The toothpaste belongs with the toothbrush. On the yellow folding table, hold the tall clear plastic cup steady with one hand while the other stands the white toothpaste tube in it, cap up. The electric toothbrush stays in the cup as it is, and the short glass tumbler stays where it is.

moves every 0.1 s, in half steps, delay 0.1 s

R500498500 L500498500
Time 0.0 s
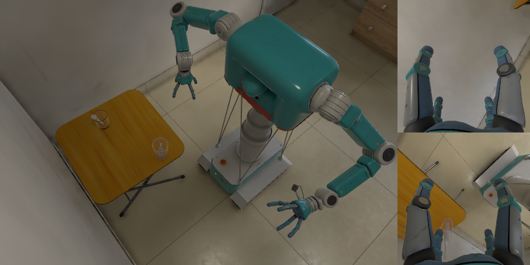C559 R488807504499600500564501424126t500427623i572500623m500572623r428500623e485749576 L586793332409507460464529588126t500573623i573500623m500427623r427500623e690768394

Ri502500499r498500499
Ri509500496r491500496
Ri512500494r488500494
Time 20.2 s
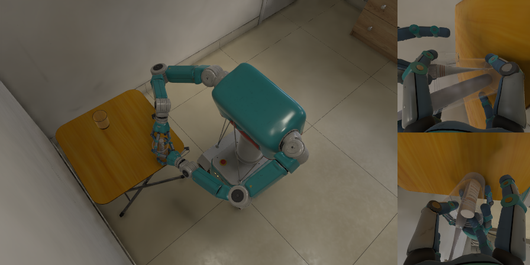C559 R458842444490588454597499476030t500479623i582500618m500522623r418500618e455817537 L459858440427526564560569541105t500556624i565500623m500438624r448500623e554824365

Ri511500493r489500493
R500496500t500498501i508500494r492500494
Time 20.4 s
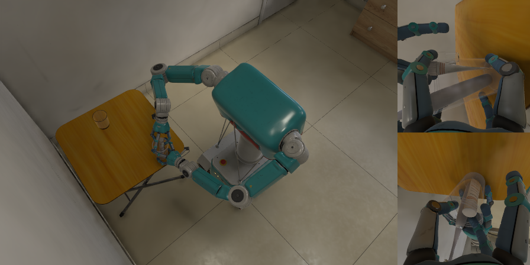C559 R458842444490588454597499476030t500478623i587500615m500522623r413500615e455817537 L459858440427526564560569541105t500556624i565500623m500438624r448500623e554824365

R500492500t500498501i504500497m500502501r496500497
R500486500t500498501i502500498r498500498
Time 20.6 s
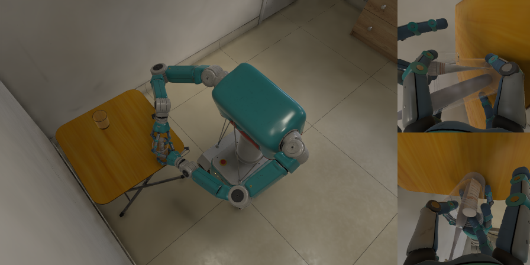C559 R458842444490588454597499476031t500478623i594500610m500522623r406500610e455817537 L459858440427526564560569541105t500556624i565500623m500438624r448500623e554824365

R500480502t500499500
R502468502m500500499
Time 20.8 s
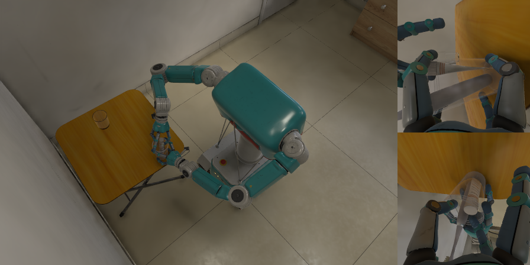C559 R458841444490588454597499476034t500476623i595500609m500524623r405500609e455816537 L459858440427526564560569541105t500556624i565500623m500438624r448500623e554824365

R502456500t500501500m500499500
R500436500
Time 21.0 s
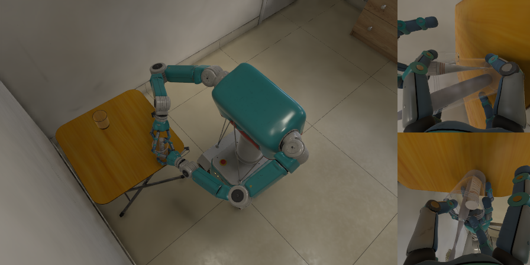C559 R458838444490588454597499476034t500476623i596500609m500524623r404500609e454815536 L459858440427526564560569541105t500556624i565500623m500438624r448500623e554824365

R498416502
R503406510
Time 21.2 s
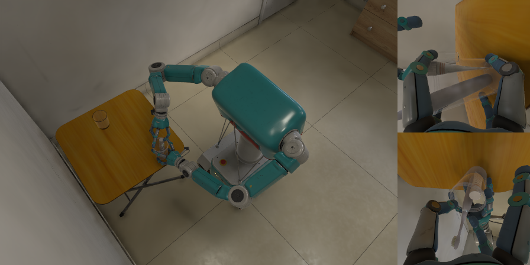C559 R458832444490588454597499476033t500477623i596500608m500523623r404500608e452812535 L459858440427526564560569541105t500556624i565500623m500438624r448500623e554824365

R509406521e487456496
R515414538e496458513
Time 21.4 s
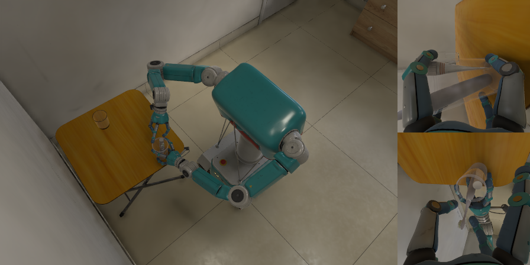C559 R458819446490588454597499476032t500477623i596500608m500523624r404500608e450806533 L459858440427526564560569541105t500556624i565500623m500438624r448500623e554824365

R522430558e507460537 L502498502500496500500
R525448565 L503498504500492500500
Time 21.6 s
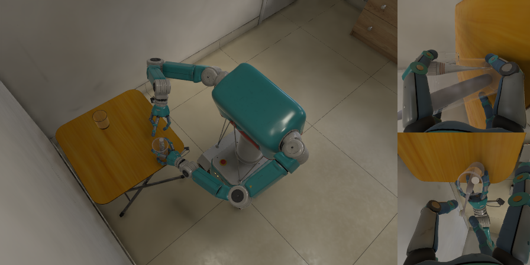C559 R460811450490588454597499476032t500477623i596500608m500523624r404500608e450802534 L459858440427526563560569541105t500556624i565500623m500438624r448500623e554824365

R522464560 L503498504500488500500
R516476548 L503498504500482500500
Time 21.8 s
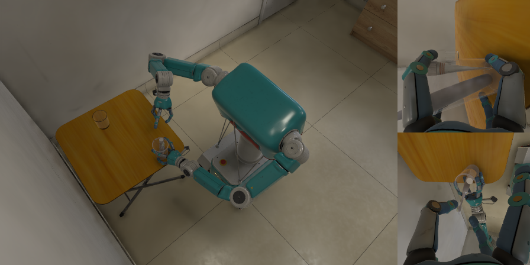C559 R463806457489588454597499476032t500477623i596500608m500523624r404500608e451798540 L459858440425526561558569543105t500556624i565500623m500438624r448500623e557829366

R513484537 L502498502500478500500
R509490523 L502500502500478500500
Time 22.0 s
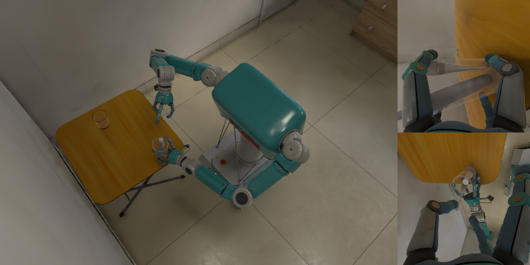C559 R464804462489588454597499476032t500477623i596500608m500523624r404500608e453796545 L459858440421526555555569547105t500556624i565500623m500438624r448500623e561837369

L502500502500480500500
L502500500500484500500
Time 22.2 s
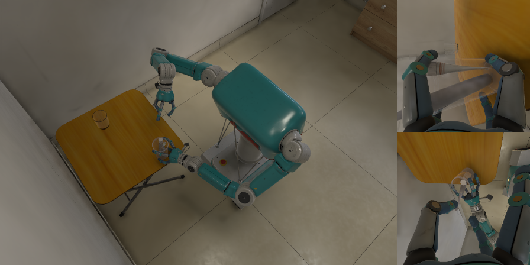C559 R465804464490588454597499476032t500477623i596500608m500523624r404500608e454796547 L459858440417526549552569551105t500556624i565500623m500438624r448500623e565845375

L502500500500488500500
L502500500500492500500
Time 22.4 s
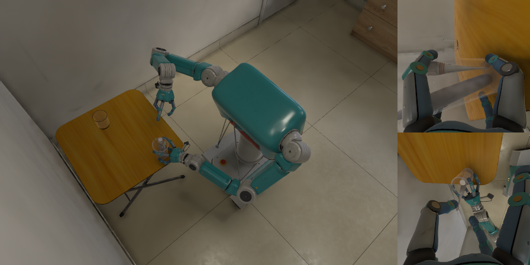C559 R465804464490588454597499476032t500477623i596500608m500523624r404500608e455796547 L459858440415526546549569553105t500556624i565500623m500438624r448500623e568849380

hold
hold
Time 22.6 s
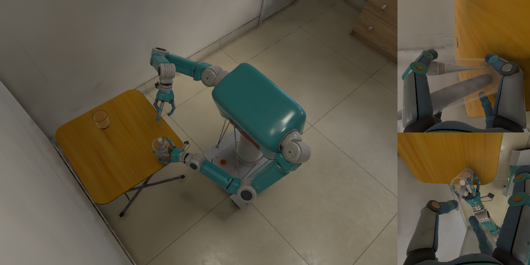C559 R465804464490588454597499476032t500477623i596500608m500523624r404500608e455796547 L459858440413526543547569555105t500556624i565500623m500438624r448500623e569851382

Li492500502m500506501r506500500
Lt500499500i497500501m500502501r502500500
L500498500t500501500i501500500m500499500r499500500
Lt500502500i502500500m500498500r498500500
Lt500504500i503500500m500497500r497500500
Lt500505500i504500500m500496500r495500500
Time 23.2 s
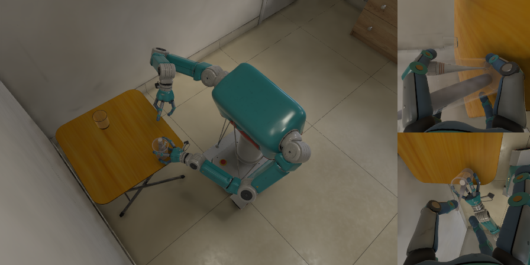C559 R465804464490588454597499476032t500477623i596500608m500523624r404500608e455796547 L459858440413526543548569555108t500557624i567500623m500436624r447500623e569851383

Lt500513500i511500497m500488497r481500500
Lt500519496i518500492m500482493r474500496
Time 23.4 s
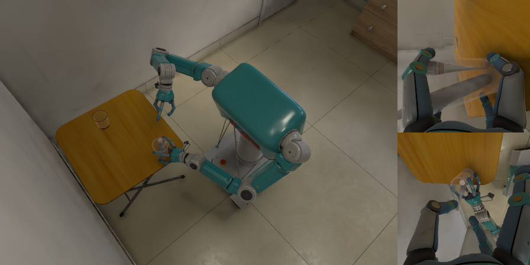C559 R465804464490588454597499476032t500477623i596500608m500523624r404500608e454796547 L459858440413526543548569555113t500560624i570500623m500433624r445500623e569851383

Lt500514496i513500493m500487494r480500495
Lt500510495i505500497m500495497
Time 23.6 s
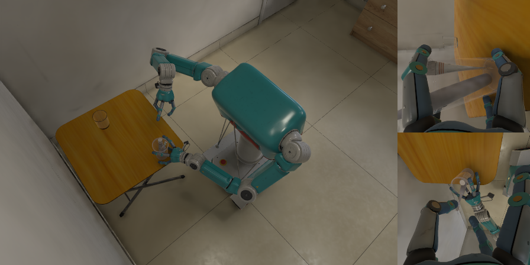C559 R465804464490588454597499476032t500477623i596500608m500523624r404500608e454796547 L459858440413526543548569555126t500571623i578500620m500424621r429500623e569851383

Lt500508496i497500501r495500497
Lt500508495
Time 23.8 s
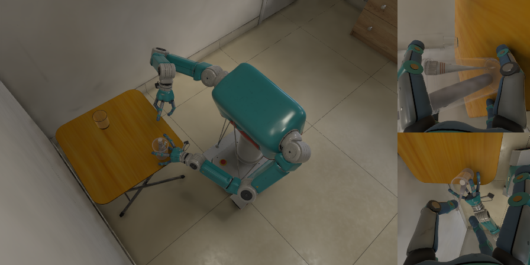C559 R465804464490588454597499476032t500477623i596500608m500523624r404500608e455796547 L459858440413526543547569555126t500576621i584500616m500419618r423500621e569851382

Lt500506496i497500502r496500498
L502502502t500506496r496500497
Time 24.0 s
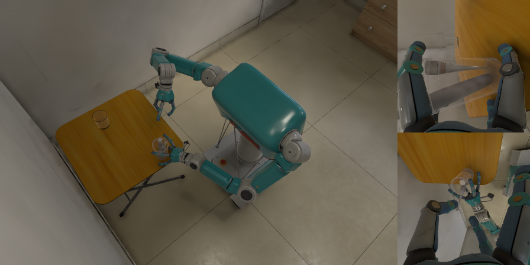C559 R465804464490588454597499476032t500477623i596500608m500523624r404500608e454796547 L459857440413525543547569555126t500578620i582500617m500419618r421500620e569851382

hold
hold
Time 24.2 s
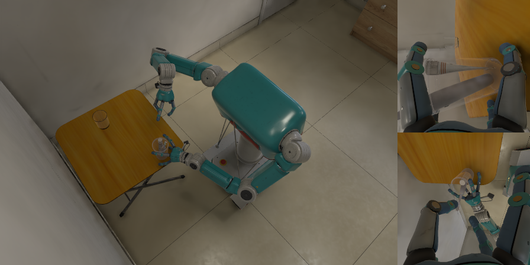C559 R465804464490588454597499476032t500477623i596500608m500523624r404500608e454796547 L459857440413525543547569555126t500579619i581500618m500419618r420500619e569851383

L502500500t500506497r496500498
L502496500t500501500i496500502m500502501r501500501
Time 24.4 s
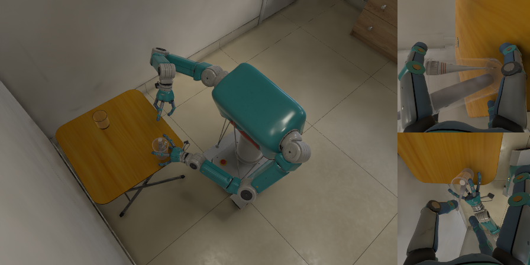C559 R465804464490588454597499476032t500477623i596500608m500523624r404500608e454796547 L459857440413525543547569555126t500579618i581500619m500419618r420500618e569851383

L502492500t500496503i490500505m500508504r508500504
L508490499t500495503i491500504
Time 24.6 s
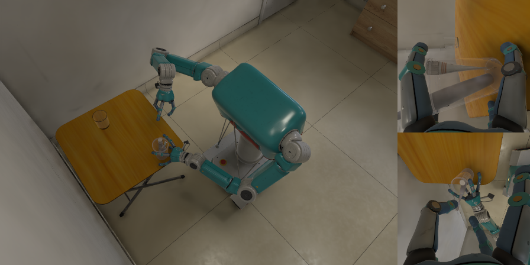C559 R465804464490588454597499476032t500477623i596500608m500523624r404500608e454796547 L459857440413526543548569555126t500580618i579500620m500420619r420500618e569851382

L514486496t500501499i504500498m500498499r498500499
L523484489t500503498
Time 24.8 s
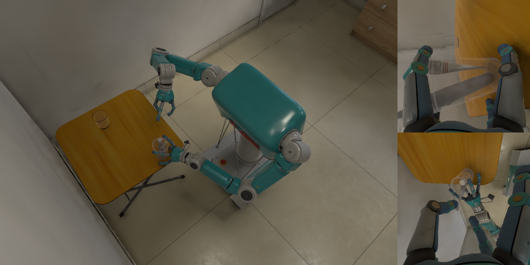C559 R465804464490588454597499476032t500477623i596500608m500523624r404500608e454796547 L460856440413526543548569555126t500577621i573500622m500425621r425500621e569851382

L532482484
L548478478
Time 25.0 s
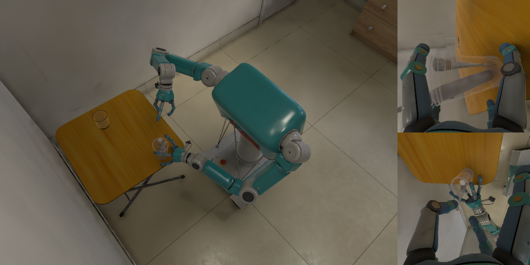C559 R465804464490588454597499476032t500477623i596500608m500523624r404500608e454796547 L463855438413526543548569555126t500580619i579500620m500421619r421500619e571852381

L559474472t500501500
L563470470
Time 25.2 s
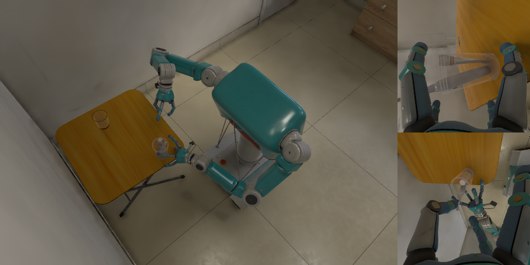C559 R465804464490588454597499476032t500477623i596500608m500523624r404500608e454796547 L468852436413526542547569555126t500580618i580500619m500420619r420500618e575853378

L561466472
L557460474
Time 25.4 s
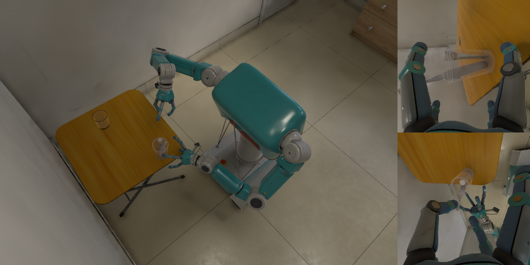C559 R465804464490588454597499476032t500477623i596500608m500523624r404500608e454796547 L475849432413526542548569555126t500581618i581500619m500420618r419500618e580854374

L553456475
L546460478
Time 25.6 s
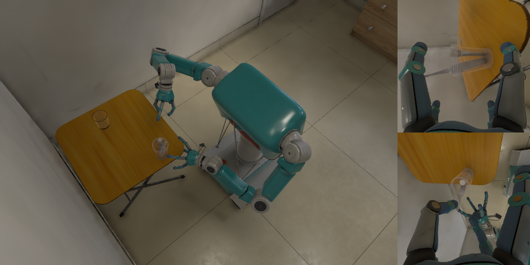C559 R465804464490588454597499476032t500477623i596500608m500523624r404500608e454796547 L481845429413526542547569555126t500581619i581500619m500420618r419500618e584855371

L534466483
L525474489
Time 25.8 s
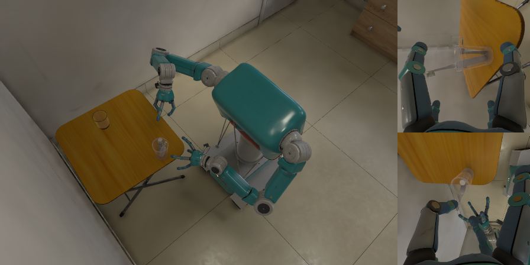C559 R465804464490588454597499476032t500477623i596500608m500523624r404500608e454796547 L486841427413526542548569555126t500581619i581500619m500420618r419500618e587855368

L517480494
L510488497
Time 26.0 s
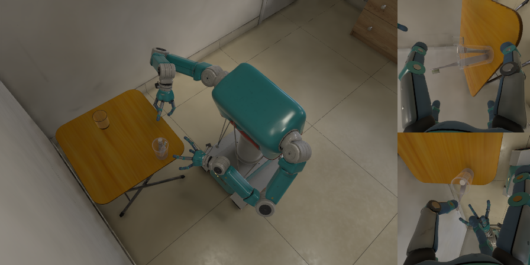C559 R465804464490588454597499476032t500477623i596500608m500523624r404500608e454796547 L488839426413526542548569555126t500581619i581500619m500420618r419500618e589854366

hold
hold
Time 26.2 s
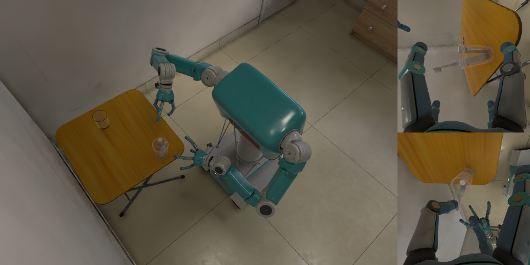C559 R465804464490588454597499476032t500477623i596500608m500523624r404500608e455796547 L489838426413526543547569555126t500581619i581500619m500420618r419500618e589854366

hold
hold
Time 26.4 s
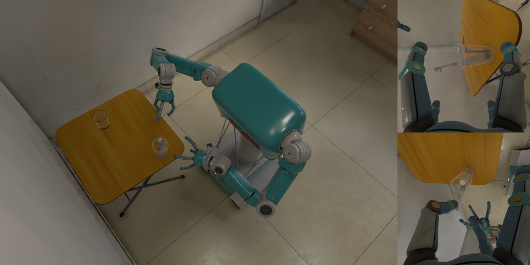C559 R465804464490588454597499476032t500477623i596500608m500523624r404500608e454796547 L489838426413526543547569555126t500581619i581500619m500420618r419500618e589854366

hold
hold
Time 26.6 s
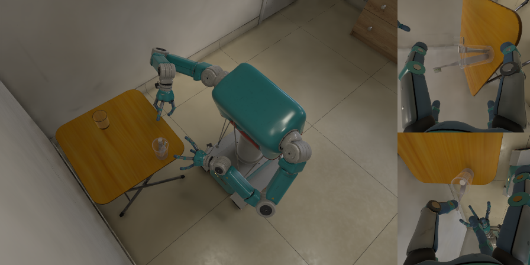C559 R465804464490588454597499476032t500477623i596500608m500523624r404500608e454796547 L489838426413526543547569555126t500581619i581500619m500420618r419500618e589854366

hold
hold
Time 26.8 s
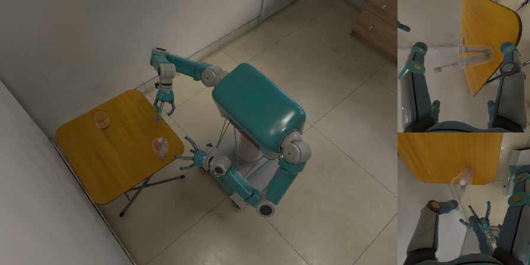C559 R465804464490588454597499476032t500477623i596500608m500523624r404500608e454796547 L489838426413526543547569555126t500581619i581500619m500420618r419500618e589854366

done
